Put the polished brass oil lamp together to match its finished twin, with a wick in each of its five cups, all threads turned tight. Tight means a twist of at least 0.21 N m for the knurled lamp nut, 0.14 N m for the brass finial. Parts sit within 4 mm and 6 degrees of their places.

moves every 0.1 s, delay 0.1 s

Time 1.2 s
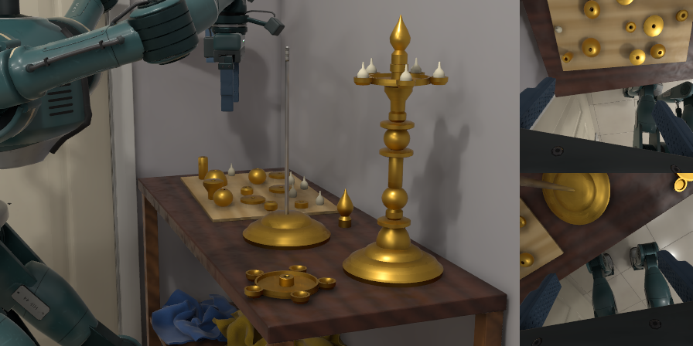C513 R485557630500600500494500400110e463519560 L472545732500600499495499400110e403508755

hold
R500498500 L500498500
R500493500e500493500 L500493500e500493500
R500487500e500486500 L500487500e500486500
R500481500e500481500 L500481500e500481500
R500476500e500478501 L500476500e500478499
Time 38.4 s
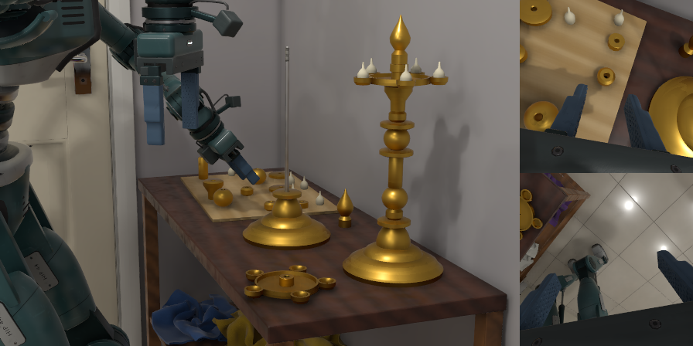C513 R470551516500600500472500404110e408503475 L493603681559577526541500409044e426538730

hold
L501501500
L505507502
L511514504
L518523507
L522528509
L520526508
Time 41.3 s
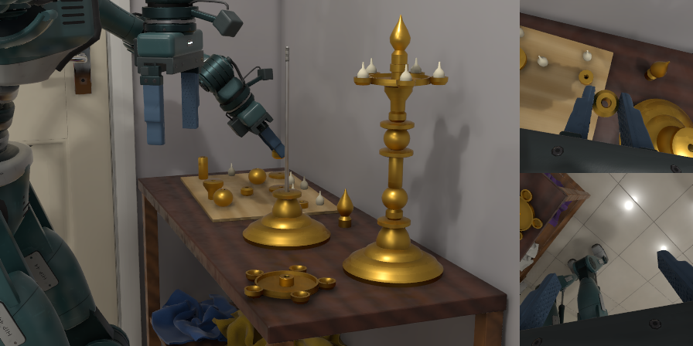C513 R470551516500600500472500404110e408502475 L510586678561577519529500404027e434533729

L510450482500507500500e514484498
L511450482500507499500e516483496
L510451482500507499500
L510450482500507500500
L510450482500508500500
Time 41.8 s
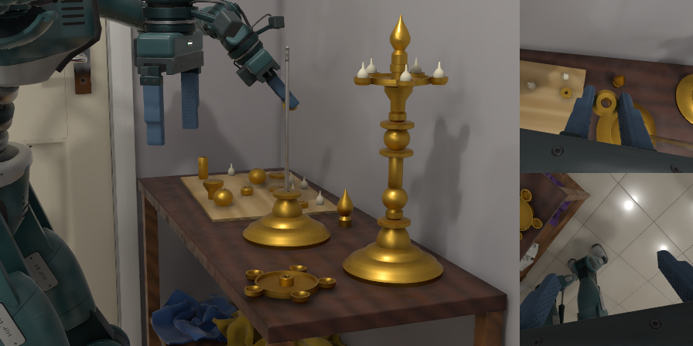C513 R470551516500600500472500404110e408503475 L516560668563577511516500401027e442524728

L510450481500508500500
L509451481500507500500
L506452477500508500500e519479487
L501456473500509500500e519478485
L492467467500509500500e518483483
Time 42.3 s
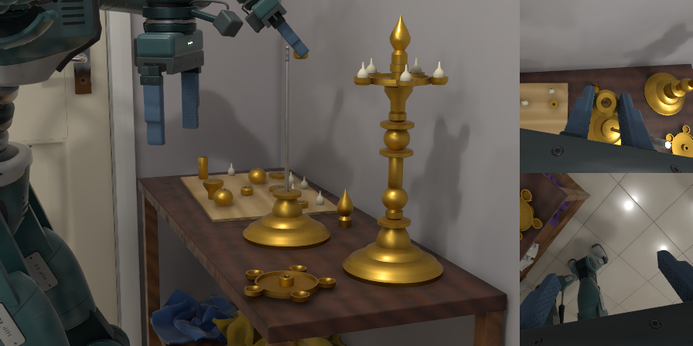C513 R471550516500600500472500404110e408503475 L520534657564577501502500400027e451514722

L484480463500509499500
L482492470500507499500
L485501480500504500500
L492503490
hold
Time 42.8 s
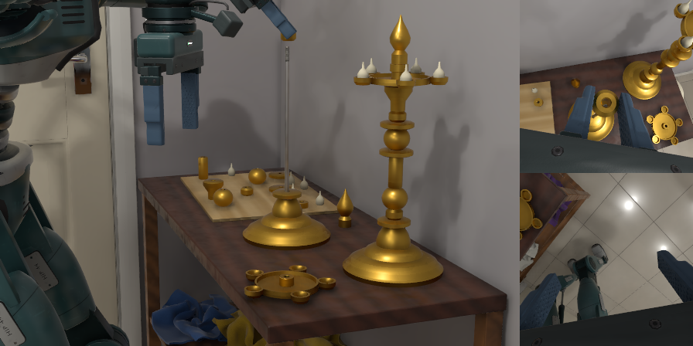C513 R470551516500600500472500404110e408502475 L513527642564577494490500401027e458510715

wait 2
L500501500
L500502500
L500504500
L501505501
L501505500
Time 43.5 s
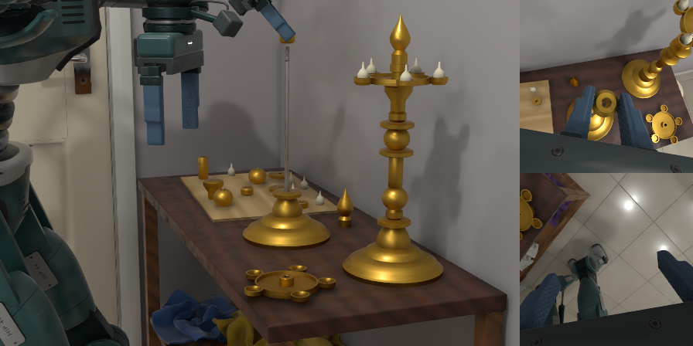C513 R470551516500600500472500404110e408502475 L513528642564577494490500401027e459510715

L500504500
L499504500
L500504500
L500503500
hold
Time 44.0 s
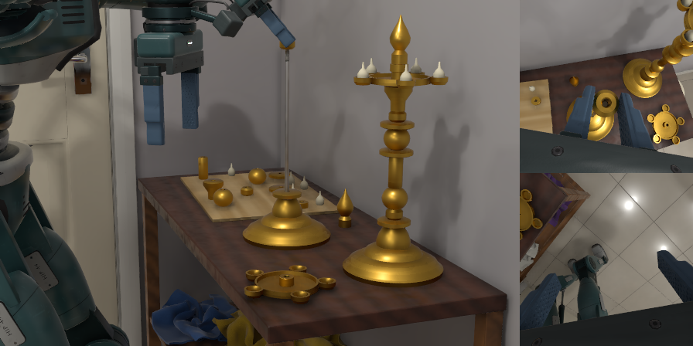C513 R470551516500600500472500404110e408502475 L513530642564577494490500401027e458512715

hold
L500500500
hold
L500505500
L500513500
L500526500
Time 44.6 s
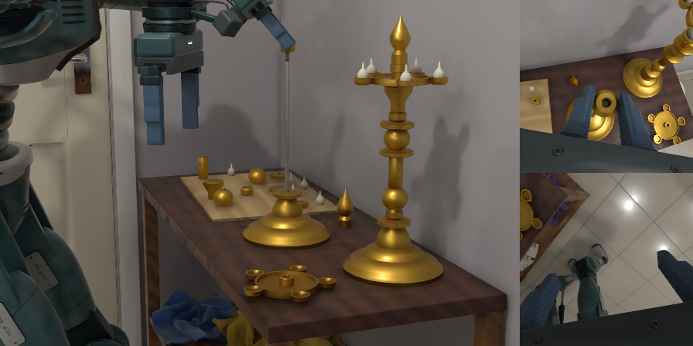C513 R470551516500600500472500404110e408502475 L513532642564577494490500401027e458512715

L500539500
L500549500e491522505
L500554500e490523505
L499556500e489524504
L499556500
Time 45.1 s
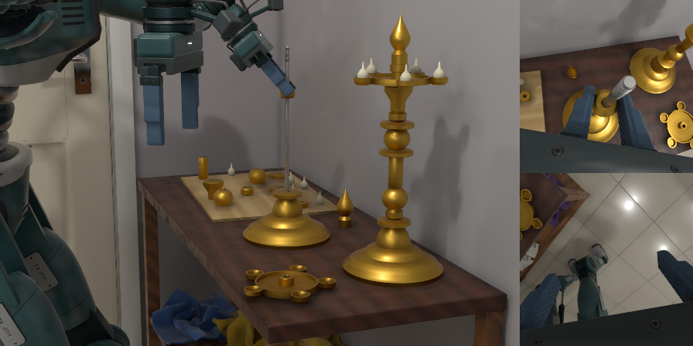C513 R470551516500600500472500404110e408503475 L513556642564576494490500401027e454522717

L500556500
L500557499
L500555499
L500550500499501500500e492518496
L500542500
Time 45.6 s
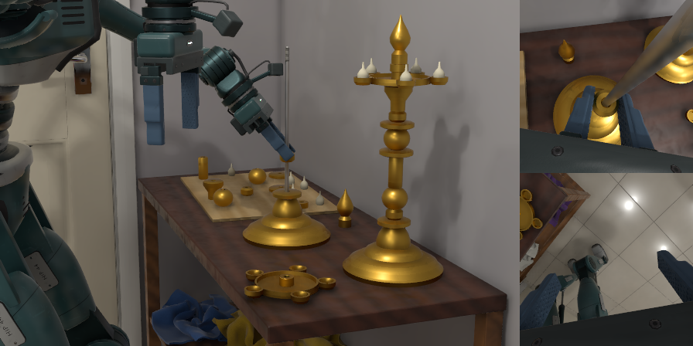C513 R470550516500600500472500404110e408503475 L513586642564577494490501401027e449536715

L500530500
L500518500
L500508500
L500503500500499500516
hold
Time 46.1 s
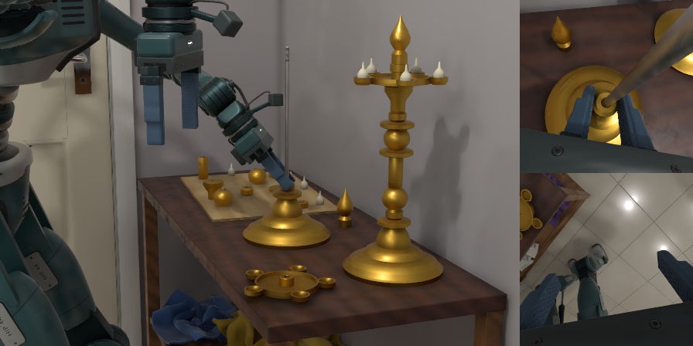C513 R470550516500600500472500404110e408503475 L513598642564576493489500401027e446541714

hold
hold
hold
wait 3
L494493501
L487485502
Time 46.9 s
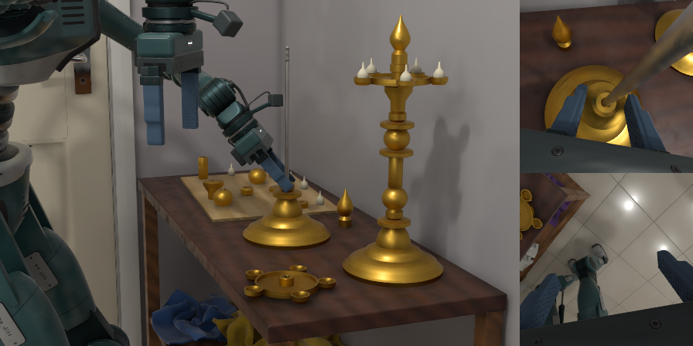C513 R470551516500600500472500404110e408503475 L513598642564576493490500401043e446542713

L479475505
L474471511500499500515e491487518
L478482527500495501500e485486523
L485497543500491501500e476487528
L490506553500489500500e470487529
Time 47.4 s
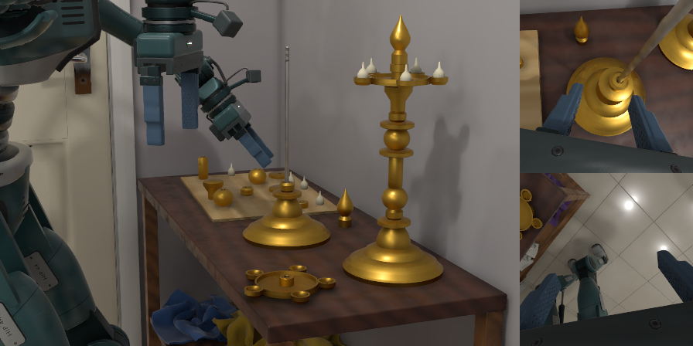C513 R470551516500600500472500404110e408503475 L502587650564577496495500400057e442537721

L492508554500489500500
L492509554500489500500
L493509554501489500500
L493510554501489500500
L493509555500489500500
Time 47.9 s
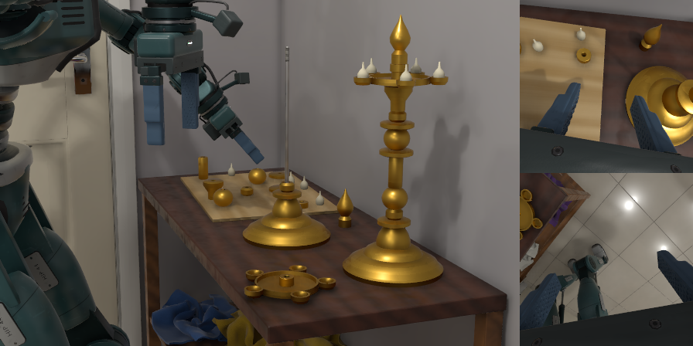C513 R470550516500600500472500404110e408503475 L497592679564577510515500401058e425530735

L492509554500489500500
L492509554500489500500
L492509554500488501500
L492509554500488501500
L492509554500489500500
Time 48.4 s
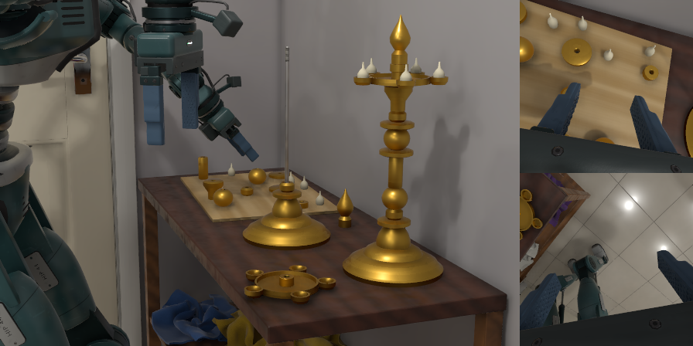C513 R470551516500600500472500404110e408503475 L492596708560577522535500406058e411521741

L492509553500489500500
L493509550500490500500
L494508545500491500500
L495505533500493500500
L496503520500496500500
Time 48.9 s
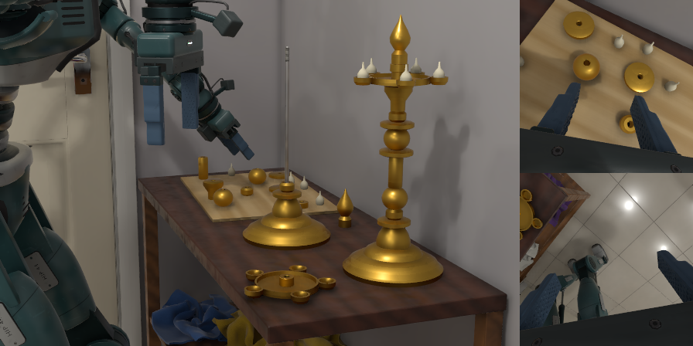C513 R470551516500600500472500404110e408503475 L488601734555577533551500414058e403515744

L498502511501498500500
L499501508501498500500
L499501506500498500500
L499501506
hold
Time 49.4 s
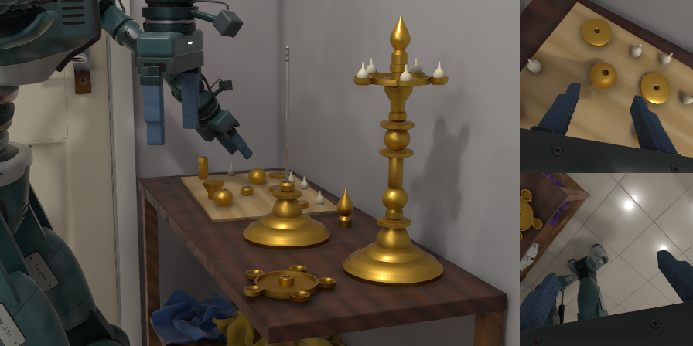C513 R470551516500600500472500404110e408503475 L487602740554577535555500416058e402514744

hold
hold
L505507503
L510515507e513510497
L516524511500499500500
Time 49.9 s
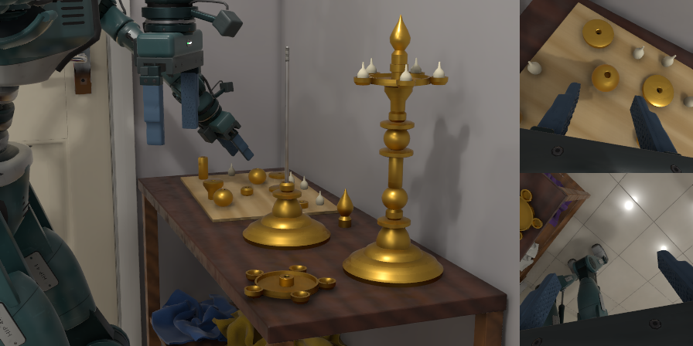C513 R470551516500600500472500404110e408503475 L488604741553577535555500416058e403514744

L520527513
L518527512
L514520510
L509513506
L505507503
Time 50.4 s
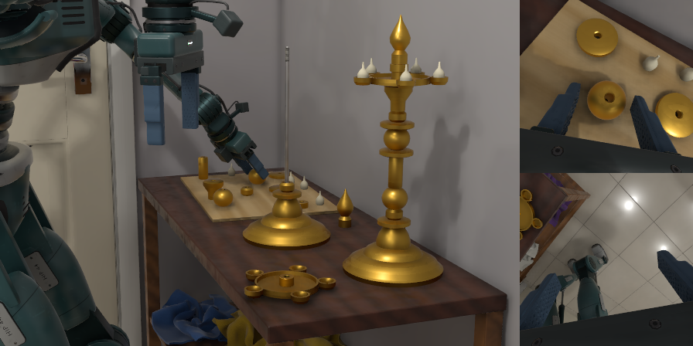C513 R470551516500600500472500404110e408503475 L497616747553577536556500417058e412523741

L502503501
hold
L500500500
L500500500500500500460
L500500500500500500460
L500500500500500500460
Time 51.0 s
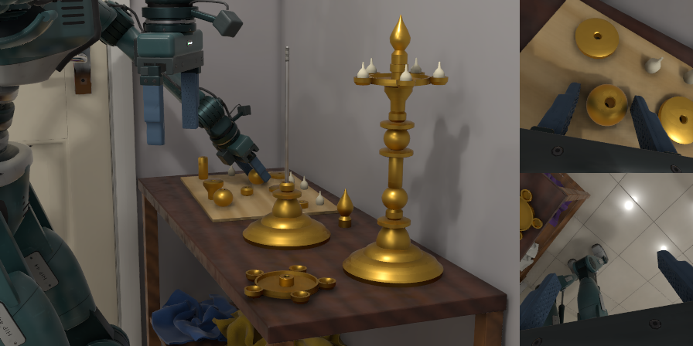C513 R470551516500600500472500404110e408503475 L498617748553577536556500417057e413525740

L500500500500500500460
L500500500500500500490
L500500500500500500490
L500500500500500500490
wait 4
L500489500
L500477497
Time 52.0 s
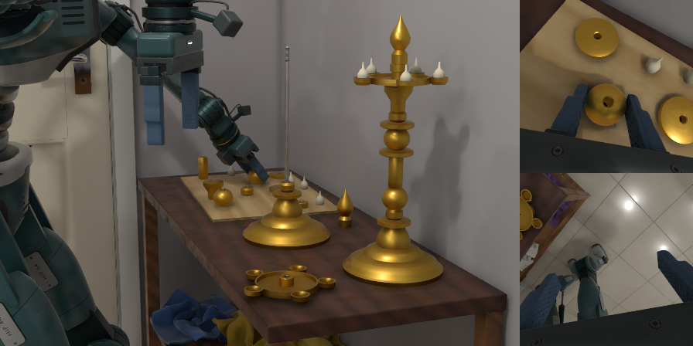C513 R470551516500600500472500404110e408503475 L497617748553577536556500417043e413525740

L502465489500502500500
L503459479500504500500
L504456471500506500500
L505458466500508500500
L505460463500508500500
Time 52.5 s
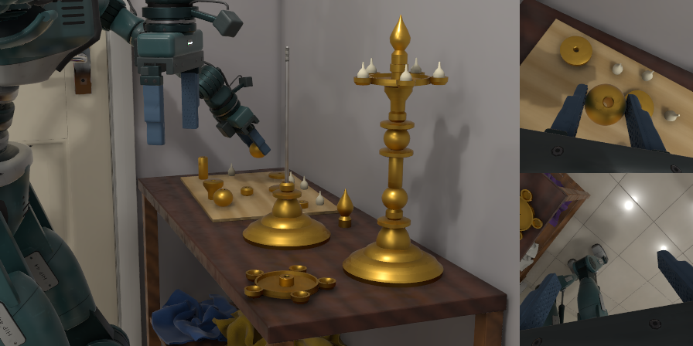C513 R470551516500600500472500404110e408503475 L499598738555577532550500413043e408517743

L505459463501508499500
L505459463501508499500
L505459463500508500500
L505459463500507500500
L505459463500508500500e510494499
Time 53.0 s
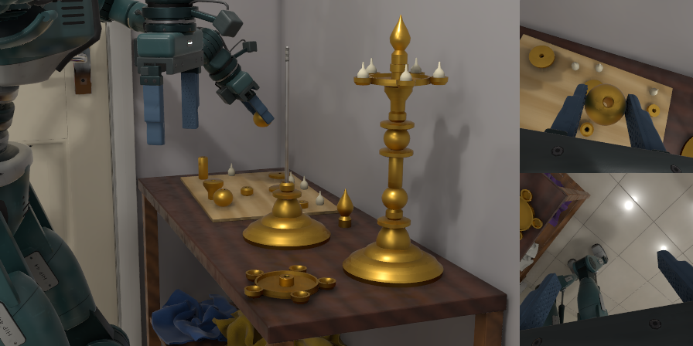C513 R470551516500600500472500404110e408503475 L502576718560577524537500407043e407512744

L505459463500508500500
L506459463500508500500
L505460463500508500500
L505460463500507500500
L505459463500507500500
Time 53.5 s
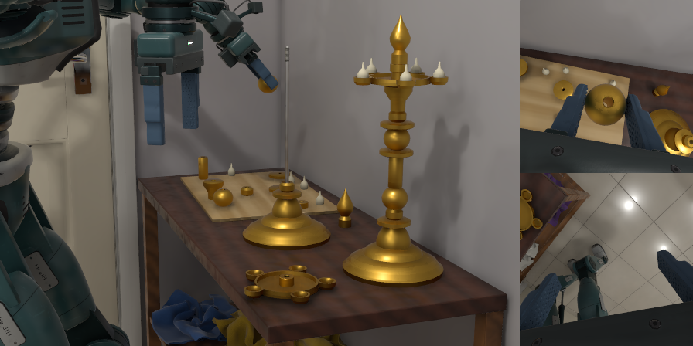C513 R470551516500600500472500404110e408503475 L505554699562577515523500403043e415511742

L505459463500508500500
L505460463500508499500
L505462461500508499500
L505465458500508500500e538491481
L506470455500508500500e539488478
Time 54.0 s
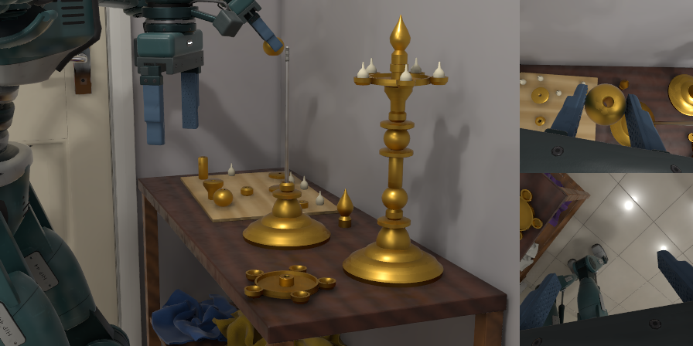C513 R470550516500600500472500404110e408503475 L508533678564577506509500400043e431510737

L506478451500508500500
L506485448499509500500
L507493447499509500500
L506498451500507499500
L504502462500505499500
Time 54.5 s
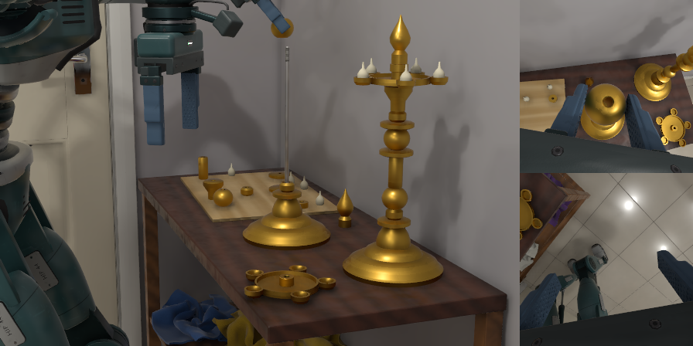C513 R470551516500600500472500404110e408502475 L511525651564577496494500400043e451506723

L503503475500504500500
L502502488
hold
hold
hold
L500501500
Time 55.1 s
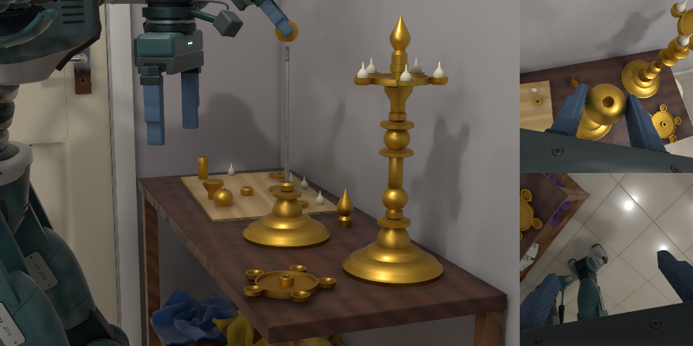C513 R470551516500600500472500404110e408502475 L513525642564577494490500401043e459507715

L500502500
L500504500
L501504500
L501504500
L500504500
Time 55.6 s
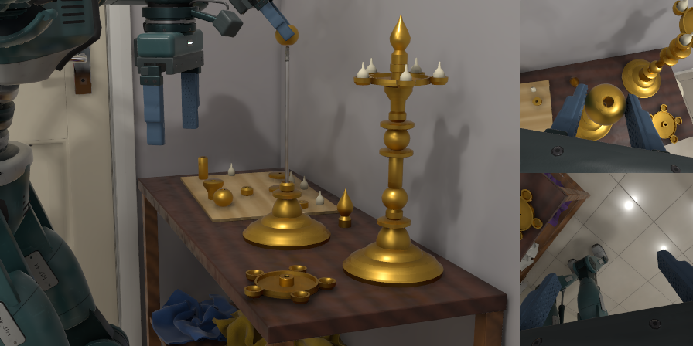C513 R470551516500600500472500404110e408502475 L513527642564577494490500401043e459507715

L500505500
L500505500
L500503500
L499501500
hold
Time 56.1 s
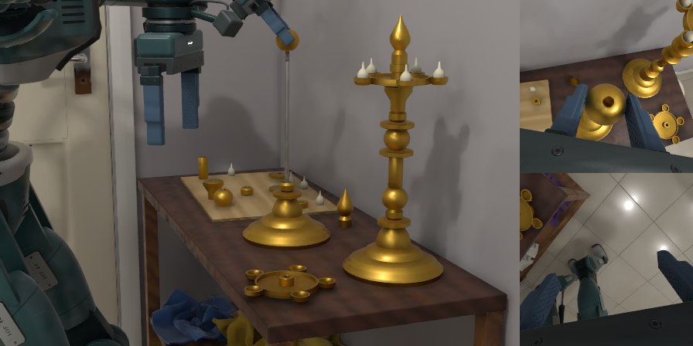C513 R470551516500600500472500404110e408502475 L513530642564577494490500401043e458509715

hold
hold
L500508500
L500518500e497506504
L500531500e495512505
L500541500e493520506
